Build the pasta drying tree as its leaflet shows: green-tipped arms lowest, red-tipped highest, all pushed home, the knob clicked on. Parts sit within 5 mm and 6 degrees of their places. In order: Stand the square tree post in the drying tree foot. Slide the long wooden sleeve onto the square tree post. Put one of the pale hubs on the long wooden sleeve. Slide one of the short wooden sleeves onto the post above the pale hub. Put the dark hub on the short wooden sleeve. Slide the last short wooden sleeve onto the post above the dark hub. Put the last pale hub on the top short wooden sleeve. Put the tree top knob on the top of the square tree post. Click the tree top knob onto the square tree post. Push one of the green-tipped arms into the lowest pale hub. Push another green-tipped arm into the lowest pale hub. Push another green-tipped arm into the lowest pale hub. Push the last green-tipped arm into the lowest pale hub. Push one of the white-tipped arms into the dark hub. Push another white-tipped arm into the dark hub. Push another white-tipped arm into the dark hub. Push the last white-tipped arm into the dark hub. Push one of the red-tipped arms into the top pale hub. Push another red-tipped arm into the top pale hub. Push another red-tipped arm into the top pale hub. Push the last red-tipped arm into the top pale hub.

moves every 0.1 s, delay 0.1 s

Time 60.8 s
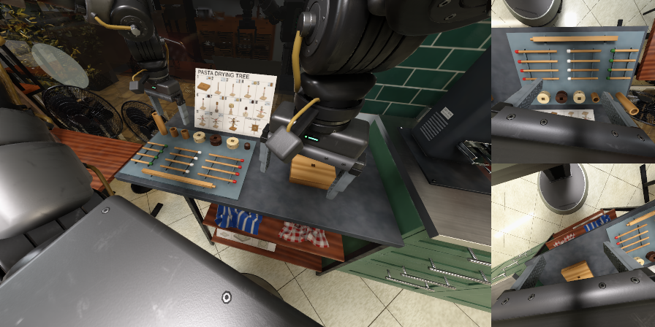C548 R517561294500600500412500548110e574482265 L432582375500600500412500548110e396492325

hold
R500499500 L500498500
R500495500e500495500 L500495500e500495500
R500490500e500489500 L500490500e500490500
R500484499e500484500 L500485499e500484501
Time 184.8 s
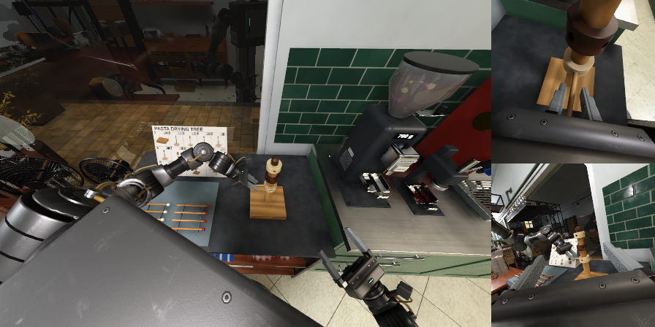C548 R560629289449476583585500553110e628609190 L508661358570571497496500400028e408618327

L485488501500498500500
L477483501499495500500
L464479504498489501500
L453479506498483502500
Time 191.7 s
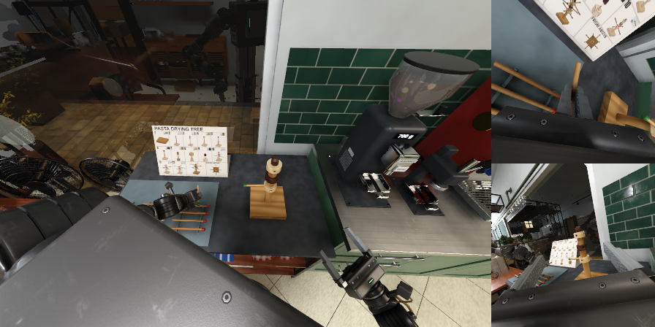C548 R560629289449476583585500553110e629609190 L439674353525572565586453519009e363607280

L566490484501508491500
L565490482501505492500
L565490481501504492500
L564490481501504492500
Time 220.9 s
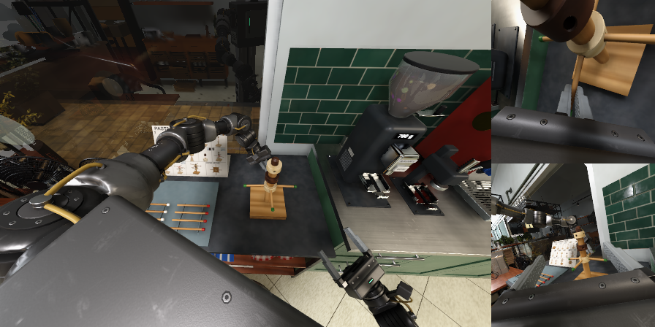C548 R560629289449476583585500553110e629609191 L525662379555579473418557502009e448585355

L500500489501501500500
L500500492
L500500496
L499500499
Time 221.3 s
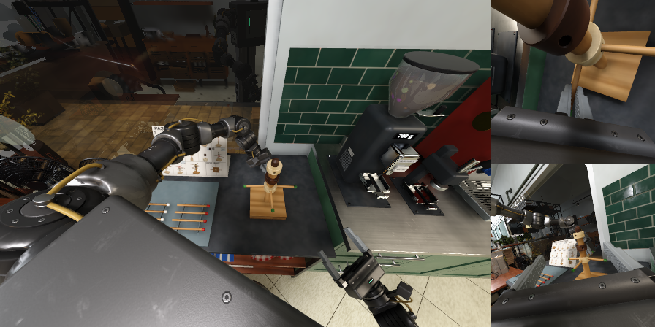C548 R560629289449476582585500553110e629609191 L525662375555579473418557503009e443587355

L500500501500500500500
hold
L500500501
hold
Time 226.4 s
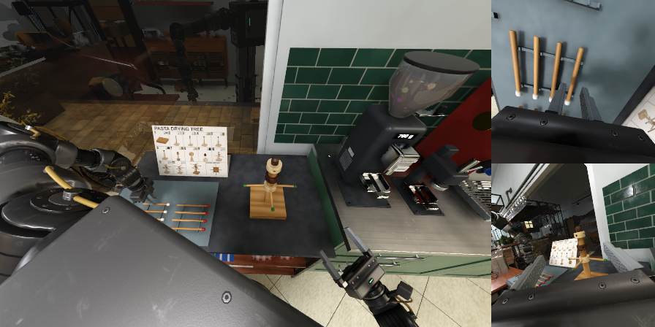C548 R560629289449476583585500553110e629609191 L378688353509600500504500600028e363566321

L500509500
L501517499e508510508
L501523499
L500522500
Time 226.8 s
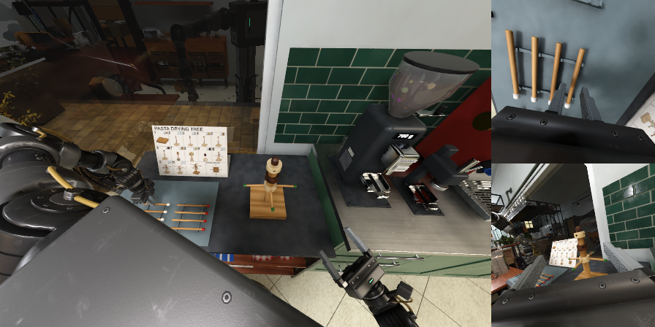C548 R560629289449476583585500553110e629609191 L378692353509600500504500600028e364568322

L500517500500500500472
L500509500
hold
L500500499
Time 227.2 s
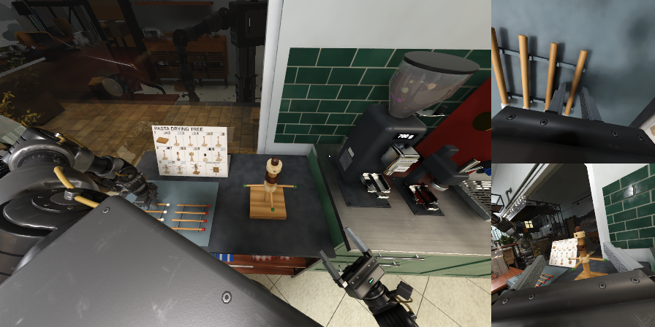C548 R560629289449476583585500553110e629609190 L378699353509600500504500600023e368574325

hold
hold
hold
L500497500
L500493500
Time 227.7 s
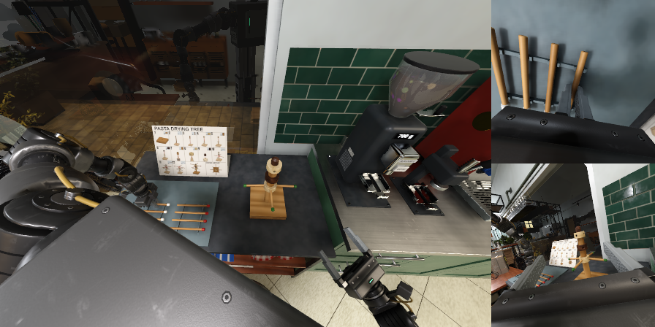C548 R560629289449476583585500553110e629609191 L378699353509600500504500600009e368574325

L503485501499499500500
L508476502499497500500
L516466503499495500500
L525459505499492500500
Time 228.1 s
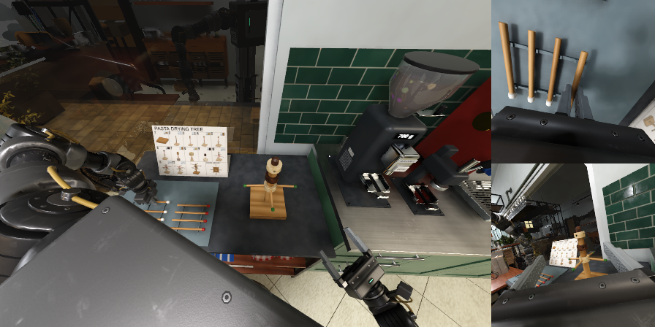C548 R560629289449476583585500553110e629609191 L380692353508600499501500600009e366569323

L534456506498489500500
L540454508497486500500
L544453509497485499500
L544453509497485499500
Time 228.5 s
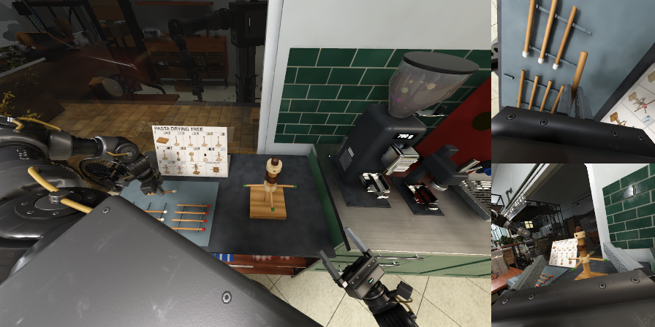C548 R560629289449476582585500553110e629609191 L395673356509600499484503599009e362562321

L544453509497485499500
L545453509497485499500
L546453509497484499500
L546453509497484499500
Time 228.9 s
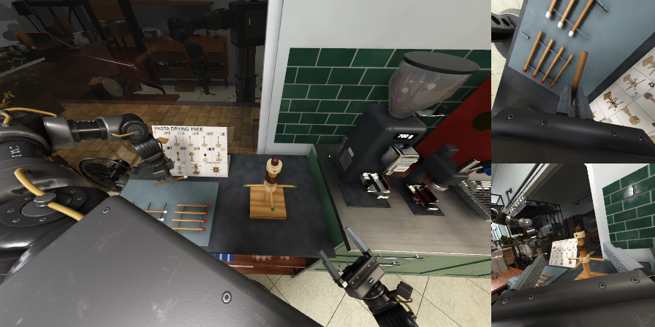C548 R560629289449476583585500553110e629609191 L411655359510599498466506594009e364559324

L546452509497485499500e519493523
L545453508497485499500e523490526
Re500500501 L546453509498485499500e526482527
L546453509498485499500e528474527
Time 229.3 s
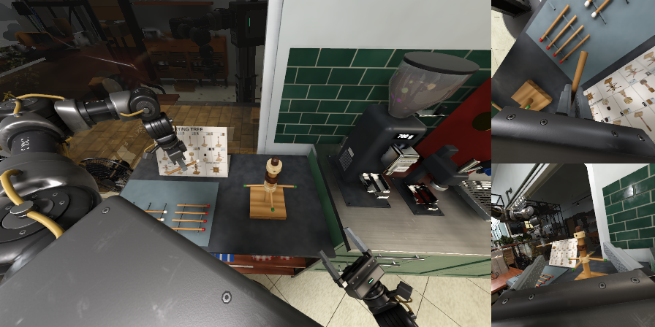C548 R560629289449476583585500553110e629609191 L429636363512599497446509584009e371557332

L547451509498484498500e532466525
Re499501498 L546452508497485498500e532460522
L546452509498485498500e534454518
L544452509498485498500e534449512
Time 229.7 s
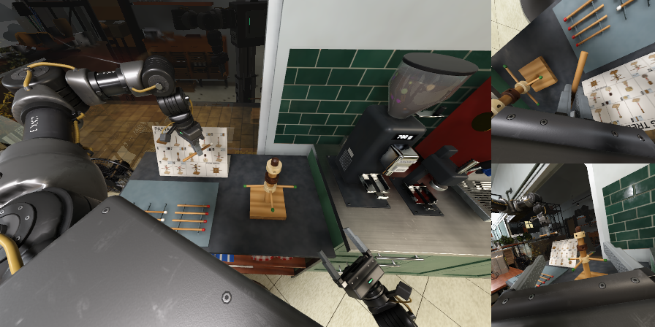C548 R560629289449476582585500553110e629608191 L451614367515599497427513567009e384543343

L545452509499485498500e535445507
L544452509499485498500e537452505
L545455510499485497500
L546461510498487496500
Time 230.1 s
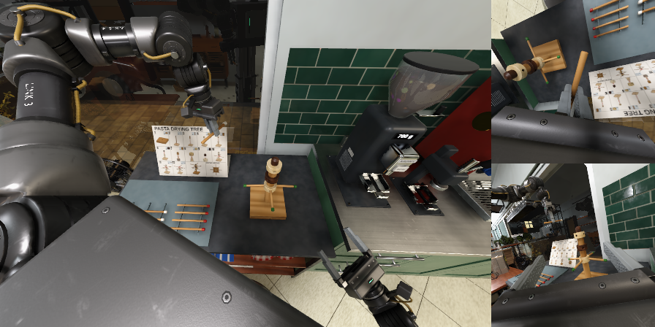C548 R560629289449476583585500553110e628609190 L469593371518598500414516549009e399522347

L547473510496490493500
L550487512495492489500
L553506513494496484500
L555520513493500480500
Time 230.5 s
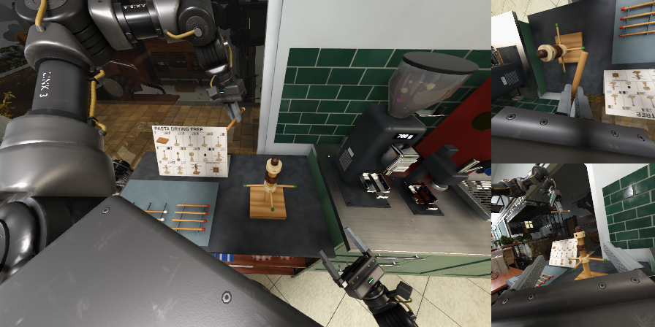C548 R560629289449476583585500553110e628609191 L487584375527596498411526536009e412517350

L556529514492502478500
L557532515491502477500e514542515
L557532515491502476500
L557533514491503476500
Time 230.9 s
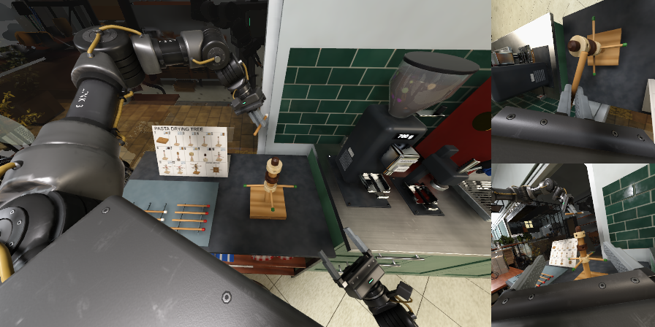C548 R560629289449476583585500553110e629609190 L514595381556581484425558532009e420531356

L553535511492504479500
L547539508493506483500
L540546502495509489500
L532551496498512495500
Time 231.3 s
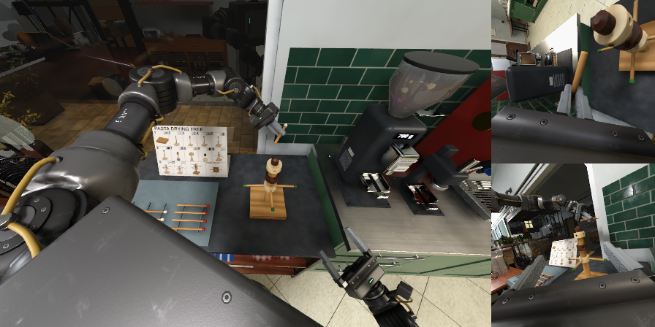C548 R560629289449476583585500553110e629609190 L535610385573561470446579528009e434551361

L525555491501514499500
L520554489503515502500
L515549488503514503500
L511541489503512503500e548523483
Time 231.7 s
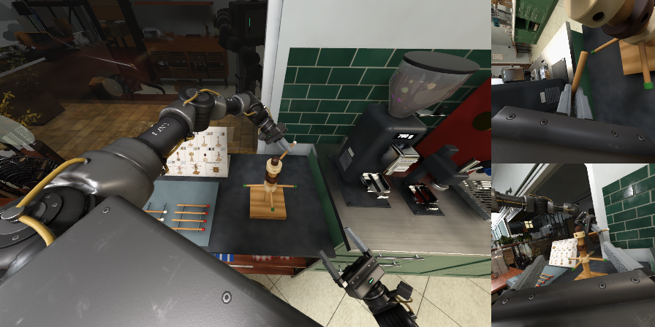C548 R560629289449476583585500553110e629609190 L545632381566561456453579539009e458563359

L506530491503509502500e531519485
L501519492502506501500e515512492
L496512493501503501500
L494506493
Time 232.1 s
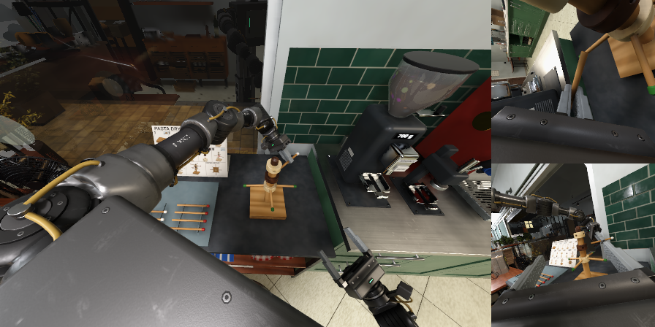C548 R560629289449476583585500553110e628609190 L547643377559564450456577547009e472571353

L494501495
L496499497
L498499497
L498500498
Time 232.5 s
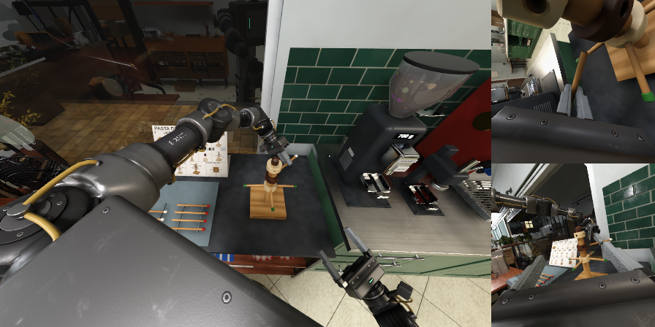C548 R560629289449476583585500553110e629609190 L546644375558564450456577547009e469570354

L498500498
hold
hold
L499500500
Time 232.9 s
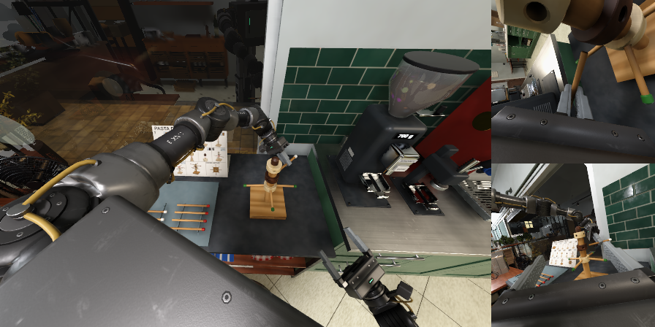C548 R560629289449476583585500553110e629609190 L545644375558564450456577547009e468570355

hold
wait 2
L499500498
L498499497
L496499496
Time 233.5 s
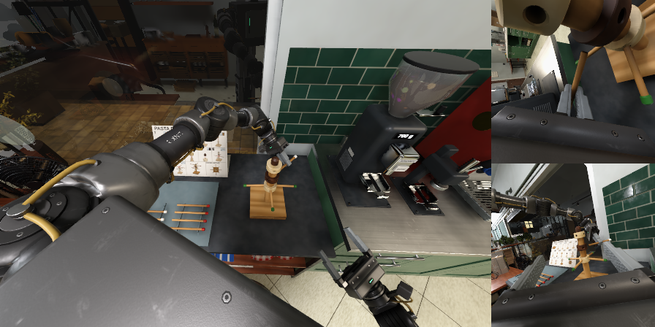C548 R560629289449476583585500553110e629609190 L545644374558564450456577547009e467570355

L494499496
L493500494
L493500494500501499500
L492501493
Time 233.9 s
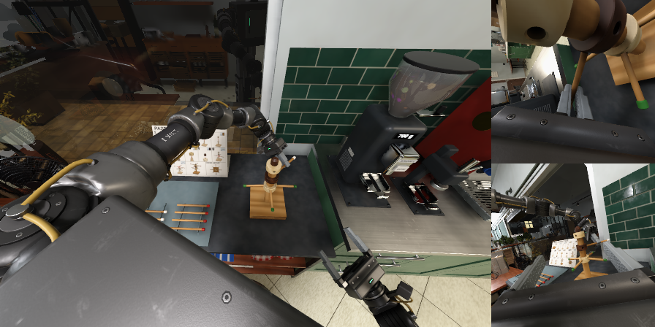C548 R560629289449476583585500553110e629609190 L542644372558564450456577547009e463569357

L492500492
L493500493
L494500495
L496500497
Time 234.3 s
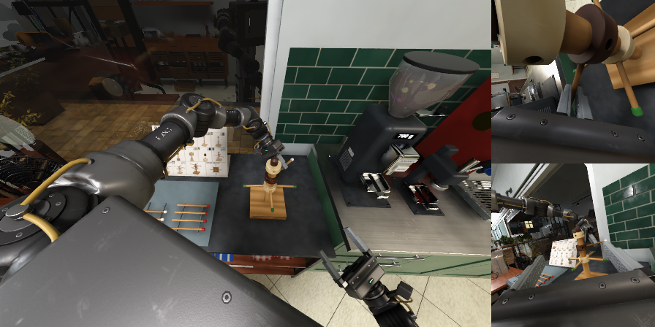C548 R560629289449476583585500553110e629609190 L540644370559564450457577547009e457568358

hold
hold
hold
L500500500500500500519
hold
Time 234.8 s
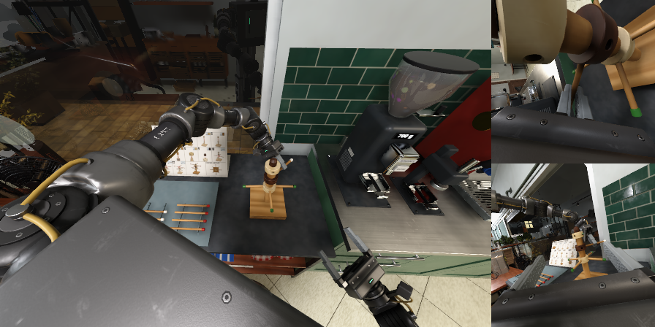C548 R560629289449476583585500553110e628609190 L539644369559564450457577547009e456568358

hold
hold
L500500500
hold
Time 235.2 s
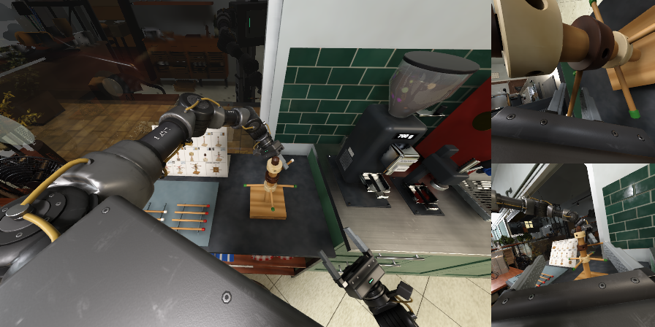C548 R560629289449476583585500553110e629609190 L539644369559564450457577547028e456568358

L498498501
L496496503
L491492507500501501500
L484488511501502502500
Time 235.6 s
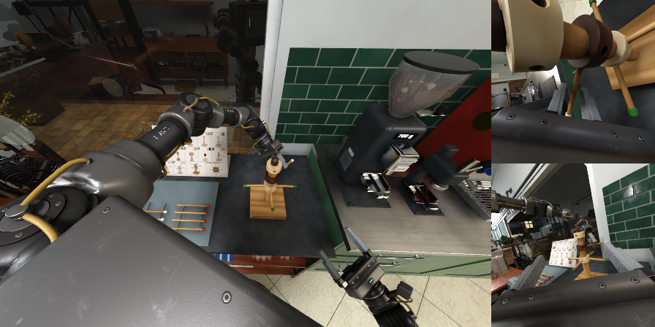C548 R560629289449476583585500553110e629609190 L538643370558564450457577547028e455568358

L474487513502504503500
L462492511502508506500
L453499506503511508500
L445506499504513509500
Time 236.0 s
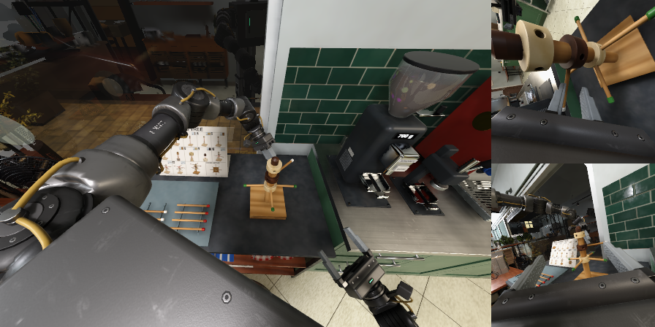C548 R560629289449476583585500553110e629609190 L525639375550569447456573553028e453561360

L439513492504514510500
L437517487505514510500
L436519484506513510500e477493503
L436520483506512510500e473501502
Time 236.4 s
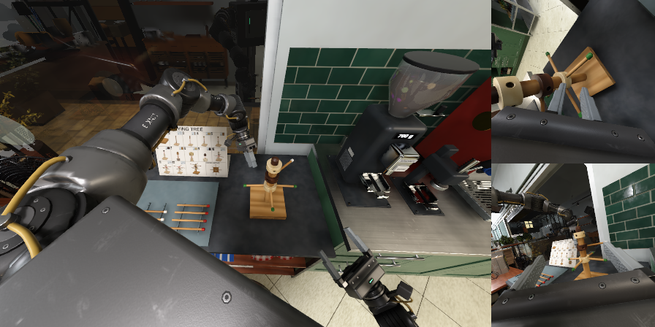C548 R560629289449476582585500553110e629609190 L500645371530578445458563566028e447553361

L436520484506512509500e469506500
L437520484506513509500e467511499
L435520484506513510500e467508497
L436519484506512510500e465508495
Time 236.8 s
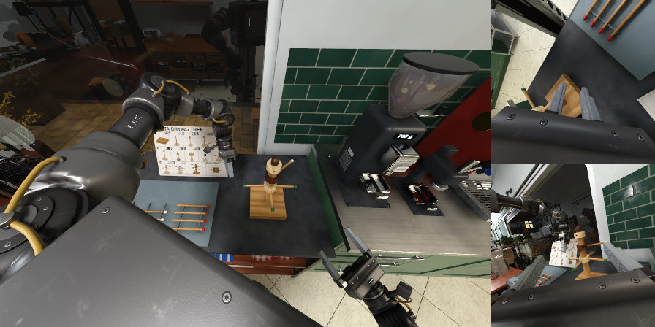C548 R560629289449476583585500553110e629609190 L474653365511585449463551578028e433555361

L437518484507511509500
L437519485507511508500
L438518486507511508500
L437519485508511508500e464506490
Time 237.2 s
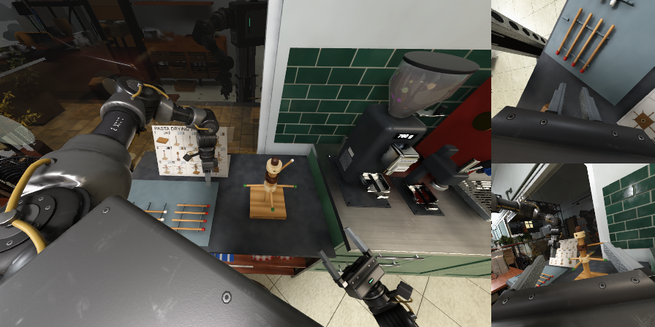C548 R560629289449476582585500553110e629609190 L450660359495590456470540586028e418558359

L439518486508511508500e463509487
L438518486508511508500e465506486
L439518486508510507500e463509483
L439517486509510507500e460512479
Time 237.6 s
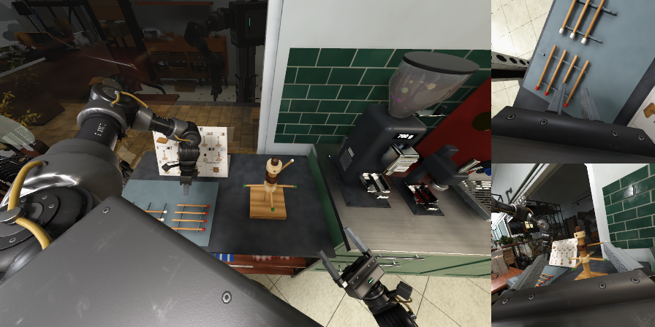C548 R560629289449476583585500553110e629609190 L421669353476593471482526595028e403560353

L439517487509509507500e459515475
L440517487509509507500e459513472
L442517487509509506500e463510472
L447515488508508505500e468505474
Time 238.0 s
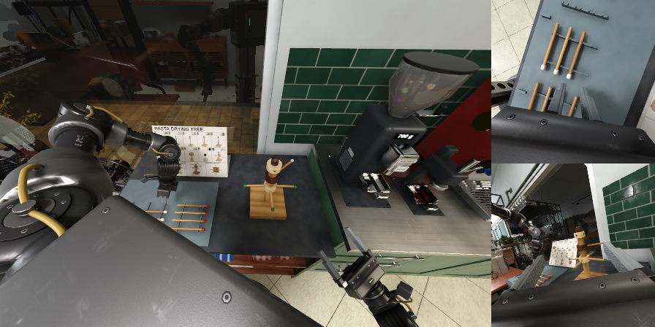C548 R560629289449476583585500553110e629609190 L395676347465592486493512599028e386566343

L454514490507507504500e473506475
L463514492506505504500
L473514495505504503500
L483513497503503501500
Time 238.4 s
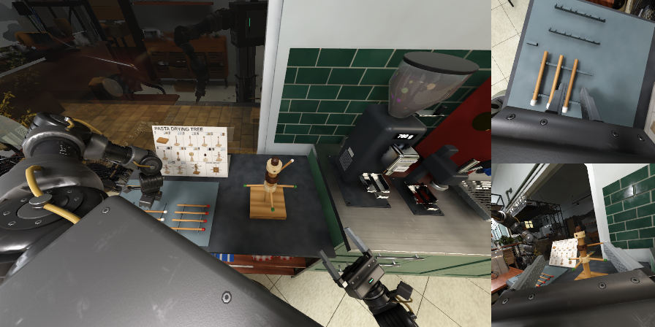C548 R560629289449476582585500553110e629609190 L377683344458591498502503600028e374568334

L490512498502501501500
L497509499
L500506500
hold
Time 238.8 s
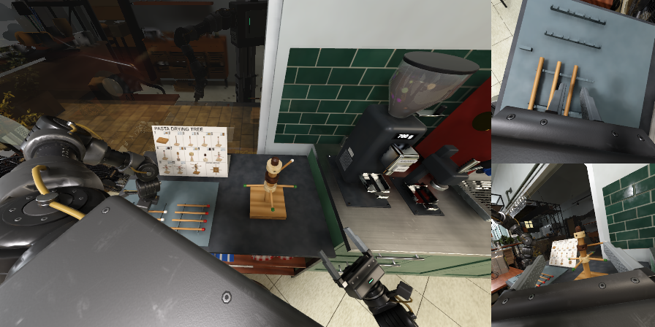C548 R560629289449476583585500553110e629609190 L374687343457590501503500600028e374570332

hold
hold
L501505499
L501512499
L501521500500501499500
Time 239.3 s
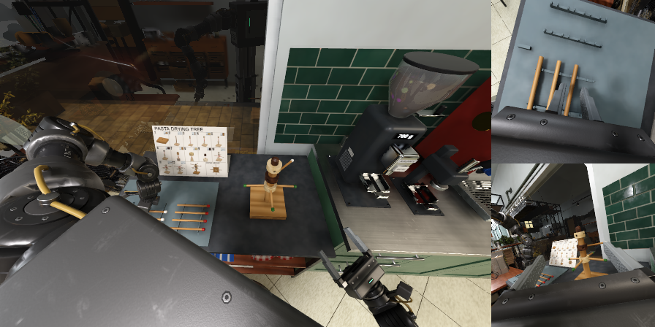C548 R560629289449476583585500553110e629609190 L374688343457590501503500600028e374571333

L500524501
L500520500
L500513500500500500472
L500506499
